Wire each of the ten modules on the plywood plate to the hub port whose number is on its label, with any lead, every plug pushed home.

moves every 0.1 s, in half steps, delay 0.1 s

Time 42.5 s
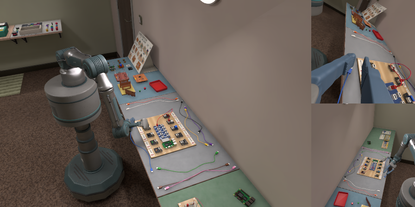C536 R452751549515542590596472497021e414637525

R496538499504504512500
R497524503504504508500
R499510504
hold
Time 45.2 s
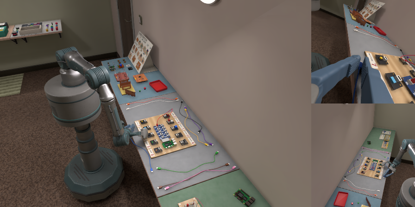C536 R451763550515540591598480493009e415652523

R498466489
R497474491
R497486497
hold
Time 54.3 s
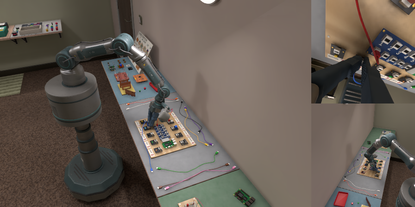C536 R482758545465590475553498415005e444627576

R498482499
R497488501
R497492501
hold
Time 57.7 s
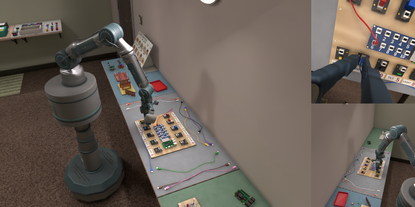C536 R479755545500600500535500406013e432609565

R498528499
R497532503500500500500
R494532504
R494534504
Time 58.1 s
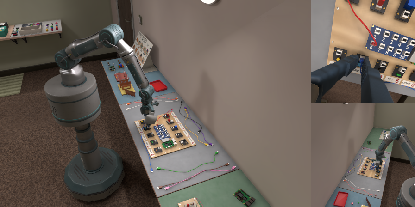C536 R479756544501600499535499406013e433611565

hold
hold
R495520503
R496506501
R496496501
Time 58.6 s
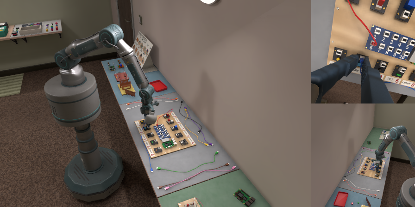C536 R479756544500600499535499406013e433611565

R496488499
R497478497
R497472495
R498470493
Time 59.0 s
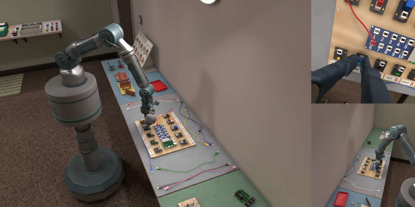C536 R479754544500600500535500406013e432610565

R500472494
R499480496
hold
hold
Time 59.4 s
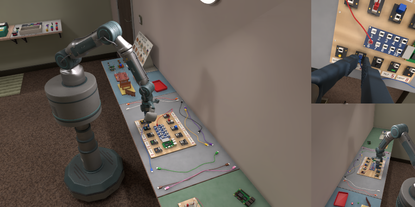C536 R480749543500600500535500406013e430607565

hold
hold
hold
R496498501
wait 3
R496486499498494499509
R497476497498488499500
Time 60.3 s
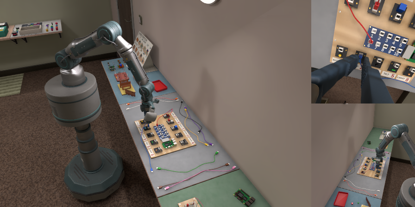C536 R479750543500600500535500406013e430606565

R495464496496480499500
R494462494494472500500
R492456491491466501500
R489456488491462503500
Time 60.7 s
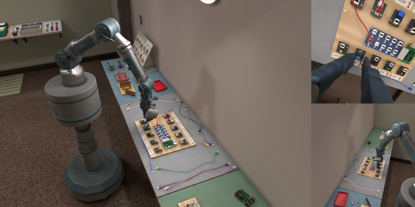C536 R479744542501600497547497412022e428602566

R489456484490462505500
R485460482489460507500
R486464480489460507500
R484468480491460508500
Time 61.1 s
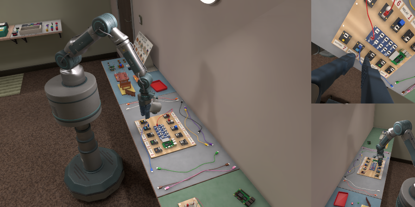C536 R477736539499599490568493427022e424596568

R484472478491462508500
R483474475490462509500
R483474475490462509500
R483476475490462511500
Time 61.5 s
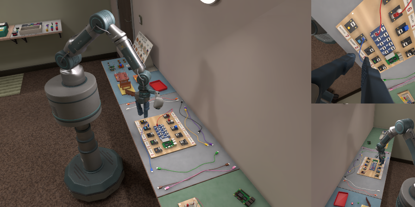C536 R475730534498599483586493449022e422593569

R483478475490462511500
R484480473492462512500
R482482473492464512500
R482484473491464514500
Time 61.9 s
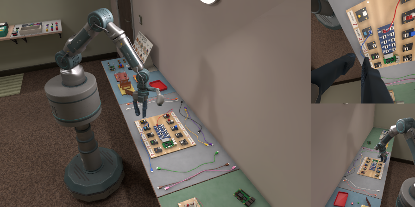C536 R472726529496597476597498475022e419590570

R484484473491464514500
R484486471490462516500
R484488471490462516500
R484488471490464516500
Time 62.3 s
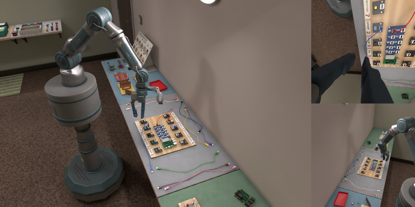C536 R469724524493595469600507500022e418589569

R486488472492466516500
R486488472492464518500
R488490473492464518500
R487492475492464518500
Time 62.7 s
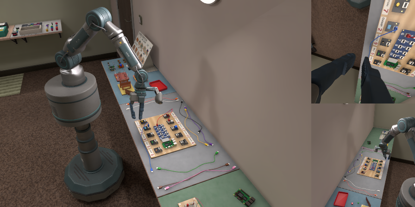C536 R467722518491592461595519524022e418589569

R488492473492466518500
R488494473494466519500
R491494472493466521500
R492496472493464521500
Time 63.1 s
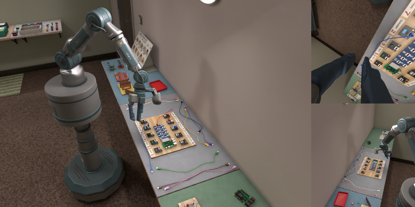C536 R465721513490588454583533545022e418590568

R492496474493466521500
R492496474493466521500
R492496474493466521500
R494498473492466523500
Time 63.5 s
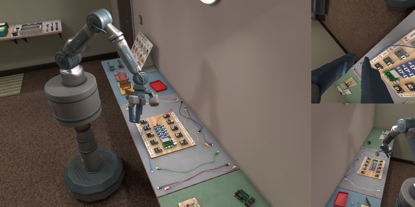C536 R464721507489584448564547561022e419591567

R494498473492468523500
R496500473492468523500
R496500473494468523500
R498500476494468523500
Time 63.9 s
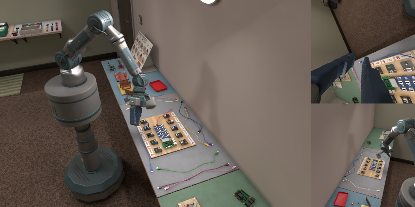C536 R463721502488580441540558571022e420593566

R500500475494468523500
R499502477492468523500
R500504475492468525500
R500504475494468525500
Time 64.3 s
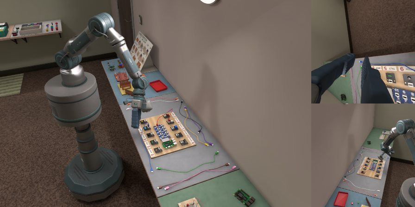C536 R464721496489575435513566574022e421595564

R502504475494468525500
R502504475494468525500
R504506476494470525500
R506506475494470525500
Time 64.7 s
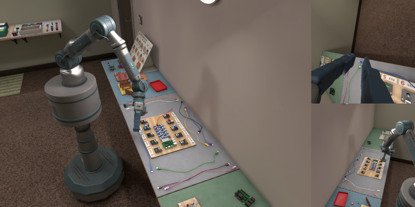C536 R464723491491570429484569571022e423599562

R506508475494470525500
R506510477491470527500
R508508477491470527500
R508510477493470527500
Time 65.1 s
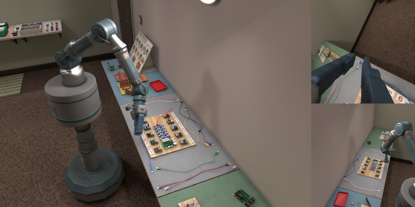C536 R466725486494566425458567561022e425603560

R510510476493470527500
R510512476491470527500
R510514476491470527500
R510514476491472527500
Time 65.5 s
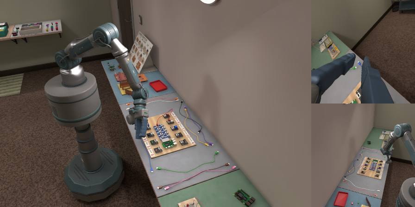C536 R469728482498561420434559547022e427607557

R510516476491472527500
R512516477491472527500
R512520477491472527500
R514520477490472528500
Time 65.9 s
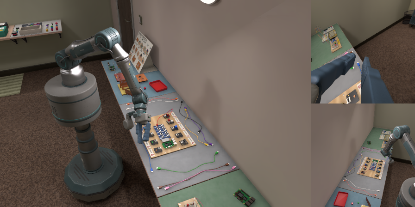C536 R472731477503556417416547528022e429613554

R514522477490472528500
R515522475490472528500
R515526475489472526500
R515528475489472528500
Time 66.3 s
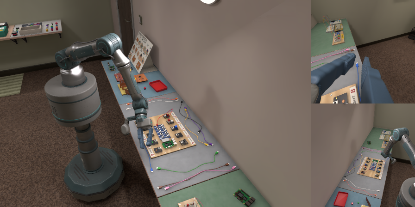C536 R475736472508551415405530509022e430620551

R515530475489472528500
R515532475489472528500
R515538475487474527500
R515542473487474527500
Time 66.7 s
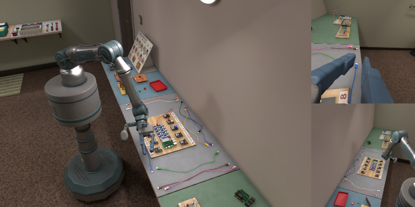C536 R479743467515547413401510488022e432628547

R513544475487476525500
R510542476488478523500
R506540481489482520500
R506536483491486514500
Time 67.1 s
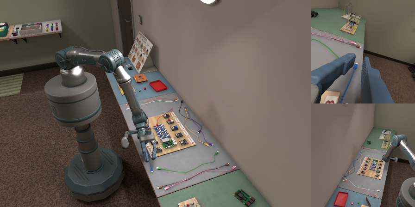C536 R482752462522543412404490472022e432640543

R502526488492490510500
R501516492496492507500
R499506497
hold
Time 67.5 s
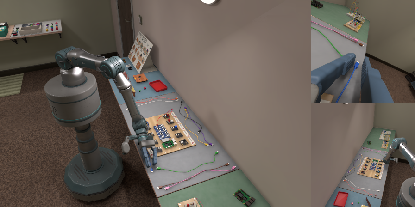C536 R483758459525540412408481465022e432647541

R497498501
hold
hold
R501508492500504500496
R503518486500506500500
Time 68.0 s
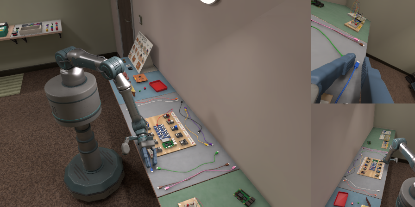C536 R483758459525540412408480465022e432648541

R504520487
R503512492
R499506497
R498506499
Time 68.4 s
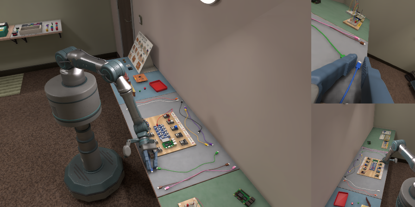C536 R484762456523540411408480467018e432653541

R498508499
hold
R496508499500500500491
hold
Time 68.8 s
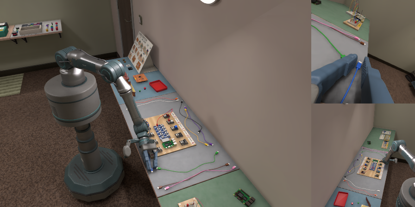C536 R484762456524540411407481467017e432654541

hold
hold
hold
hold
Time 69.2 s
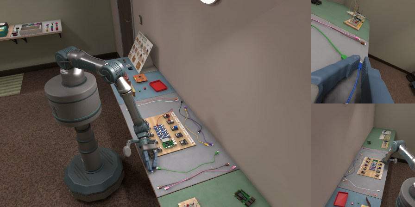C536 R485763456524539411407481467010e432654541

R494500500501500503497
R494494500
R493484502
R492468510
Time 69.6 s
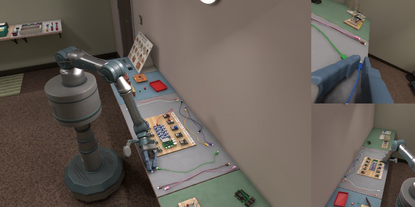C536 R484763456524540412408481467009e432653541

R496464513
hold
hold
hold
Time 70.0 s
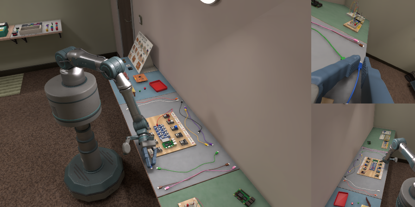C536 R484758458524540411408481467009e432648541

hold
R495482509503504497500
R496468520508508496500
R500454532515514492500
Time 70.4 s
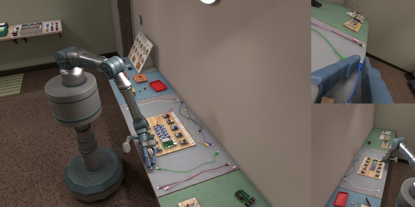C536 R484756459523541412407482468009e432647542

R501452540522516492500
R508446551525520489500
R512446559527522488500
R515450562530524487500
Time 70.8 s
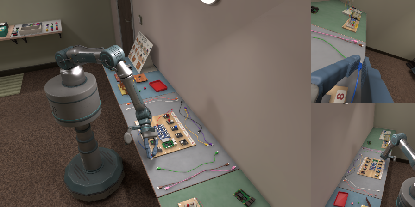C536 R485747468515552416403492477009e433634547

R516454565532524487500
R518460565532524487500
R520462566532524487500
R520466566532522487500
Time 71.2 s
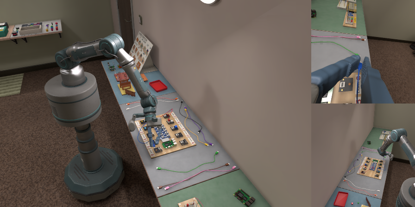C536 R488739480508567427400504493009e433621555

R520468566532522487500
R516472565532524487500
R518474565530524487500
R516478565530524487500
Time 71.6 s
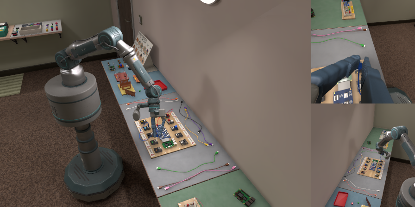C536 R492733493503581441401512510009e432612560

R514480564532522487500
R513482561532522487500
R511484561532522487500
R511488561532524487500
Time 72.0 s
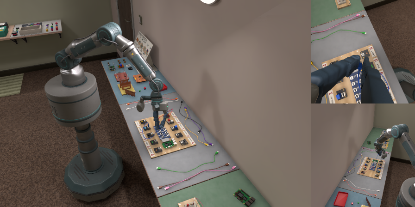C536 R496730506503591458406516528009e430607563

R509490560530524487500
R508494558530524487500
R506498557532522487500
R505500554532522487500
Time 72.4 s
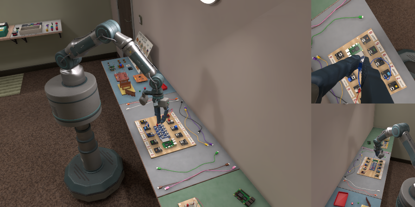C536 R498729518506597477413516547009e429605564

R504502552532522486500
R504508552530524485500
R502512549530524487500
R501520549530524487500
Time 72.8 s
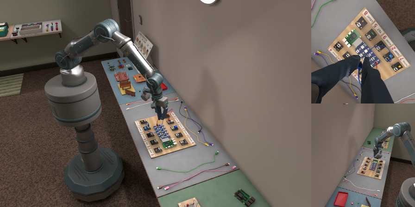C536 R500730529513599496423513563009e427603563

R500526544532522487500
R497536541532522487500
R500544538530522487500
R499554534528522486500
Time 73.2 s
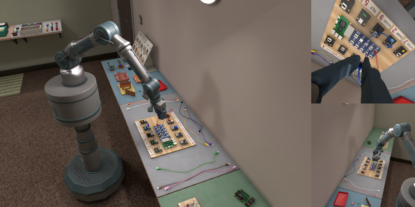C536 R500736537521597513435504576009e427605560

R497560527525520487500
R498560518520516490500
R499552510515510492500
R498538506510506495500
